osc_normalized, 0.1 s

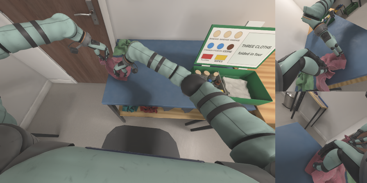R 480 152 876, 0 0 -100, -2 100 0, 26, tips 13 20 104, 17 58 105, 4 59 105. L 527 244 961, -1 0 -100, -38 92 1, 0, tips 12 -31 105, 18 -41 105, 4 -42 106. Base. Head 6 54. Camera 134 10 1340, 46 6 -89, 10 -99 -1

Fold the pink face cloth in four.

[0.001, 0.003, -0.056, 0.000, 0.000, 0.010, 0.35, 0.000, 0.000, 0.000, 0.000, 0.000, 0.000, 0.000, 0.000, 0.000, 0.000, 0.000, 0.000, 0.000, 0.000, 0.000, 1.00, 0.000, 0.000, 0.000, 0.000, 0.000, 0.000, 0.000, 0.000, 0.000, 0.000, 0.000, 0.000, 0.000, 0.000]
